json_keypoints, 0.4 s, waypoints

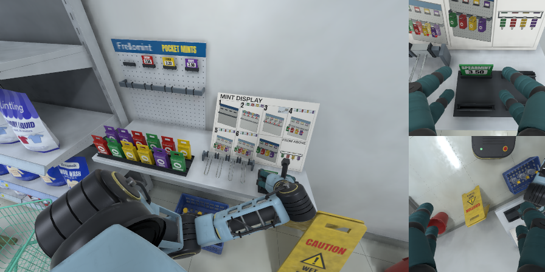R 375 -171 389, 0 0 -100, 0 100 0, 112, tips 19 -66 131, 19 66 131, -19 66 131, -19 -66 131. L 539 117 63, 66 39 -64, 50 -87 -1, 66, tips 18 41 131, 19 -41 131, -19 -41 131, -19 41 131. Base. Head 45 40. Camera 113 59 560, 54 54 -64, 71 -71 0
{"right": {"points": [374.5, -171.6, 509.5, 374.4, -237.2, 389.3, 374.7, -105.5, 389.6], "thumb": [18.6, -65.8, 131.2], "index": [18.6, 65.7, 131.2], "middle": [-18.6, 65.7, 131.2], "ring": [-18.6, -65.7, 131.2]}, "left": {"points": [459.1, 70.8, 139.4, 560.2, 80.3, 62.4, 517.2, 154.4, 62.8], "thumb": [18.4, 41.0, 131.1], "index": [18.6, -40.9, 131.1], "middle": [-18.6, -41.0, 131.3], "ring": [-18.6, 40.5, 130.9]}, "base": [0.0, 0.0, 0.000], "head": [0.786, 0.697]}

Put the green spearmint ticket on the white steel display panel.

{"right": {"points": [374.5, -171.4, 509.4, 374.4, -237.0, 389.3, 374.7, -105.3, 389.5]}, "left": {"points": [476.3, 82.8, 114.8, 577.4, 91.7, 37.7, 534.4, 166.3, 38.1], "thumb": [18.4, 41.9, 131.3], "index": [18.6, -41.6, 131.1], "middle": [-18.6, -41.3, 131.3], "ring": [-18.6, 40.8, 131.0]}, "base": [0.0, -0.2, -0.001], "head": [0.784, 0.697]}
